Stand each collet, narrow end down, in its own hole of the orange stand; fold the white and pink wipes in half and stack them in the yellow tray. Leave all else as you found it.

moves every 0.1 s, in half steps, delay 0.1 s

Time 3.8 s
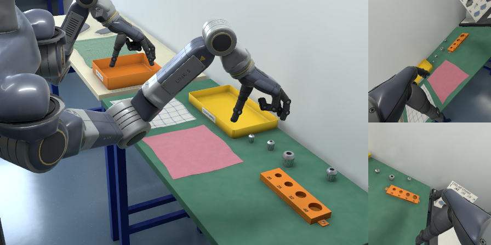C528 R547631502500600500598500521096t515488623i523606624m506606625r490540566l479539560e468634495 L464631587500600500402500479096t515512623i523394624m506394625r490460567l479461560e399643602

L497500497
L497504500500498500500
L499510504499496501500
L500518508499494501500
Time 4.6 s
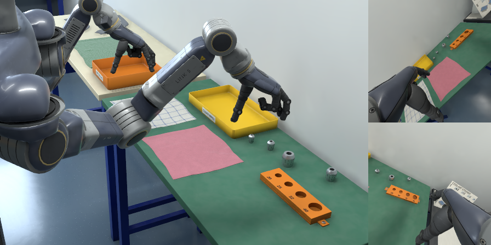C528 R546631502500600500598500521096t515488623i523606624m506606625r490540566l479539560e468634495 L463640591498600496404497471096t515512623i523394624m506394625r490460567l479461560e393648597

L495554517494486503500e471534467
L493560516494486503500e470536462
L492566514497484503500e470536457
L492572509497484503500e470538451
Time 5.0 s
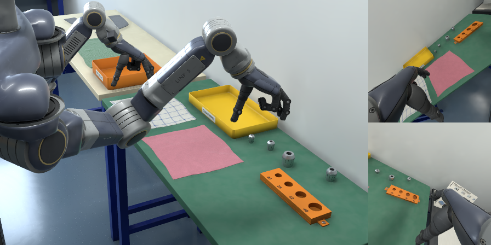C528 R547631502500600500598500521096t515488623i523606624m506606625r490540566l479539560e468634495 L462654595496600492409493460096t515512623i523394624m506394625r490460567l479461560e386656589

L493574504497486503500e474540447
L494576500497488500500e475540440
L498578493499490499500e482542435
L503574486499490499500e490542432
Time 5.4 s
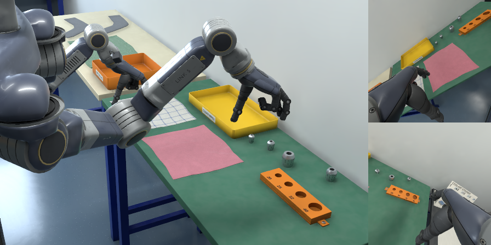C528 R546631502500600500598500521096t515488623i523606624m506606625r490540566l479539560e468634495 L461672595496599488413490452096t515512623i523394624m506394625r490460567l479461560e380666575

L511570480500492497500e496538429
L519562474503494494500e502538426
L528552468506496491500e510538426
L539540465508498489500e519536426
